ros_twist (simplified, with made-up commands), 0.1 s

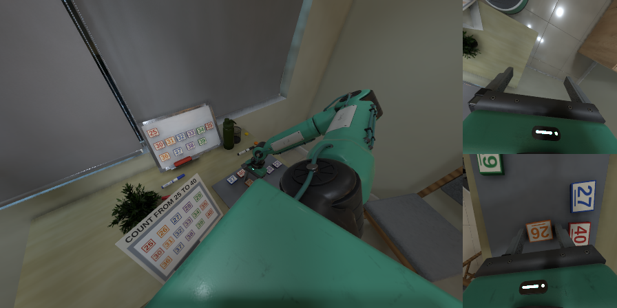R 332 -501 779, 2 26 -96, 100 -6 0, 63. L 504 497 1304, 0 0 -100, 0 100 0, 110. Base. Head -50 45. Camera 105 -63 1488, 45 -54 -71, -77 -64 0

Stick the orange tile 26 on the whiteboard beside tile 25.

right_twist: {linear: {x: 0.000, y: -0.005, z: 0.000}, angular: {x: 0.00, y: 0.00, z: 0.00}}
right_gripper: {position: 0.042}
left_twist: {linear: {x: 0.000, y: 0.000, z: 0.000}, angular: {x: 0.00, y: 0.00, z: 0.00}}
left_gripper: {position: 0.110}
cmd_vel: {linear: {x: 0.000, y: 0.000}, angular: {z: 0.00}}
head: {pan: 0.00, tilt: 0.00}
